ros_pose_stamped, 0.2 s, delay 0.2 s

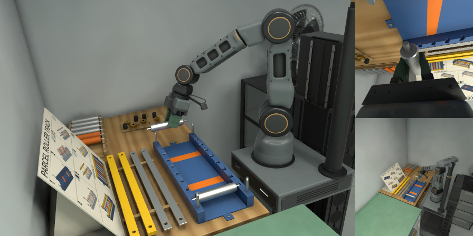R 394 -172 128, 41 -1 -91, 1 100 -1, 27. Base. Camera 691 813 616, -28 -86 -42, -94 34 -8
pose: {position: {x: 0.3935, y: -0.1719, z: 0.1279}, orientation: {x: 0.002, y: 0.978, z: -0.007, w: 0.208}}
gripper: {position: 0.0266}
base: {forward: 0.0000, left: 0.0000, turn_left: 0.000}

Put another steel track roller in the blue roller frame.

pose: {position: {x: 0.3570, y: -0.1530, z: 0.0765}, orientation: {x: 0.000, y: 0.979, z: 0.002, w: 0.205}}
gripper: {position: 0.0000}
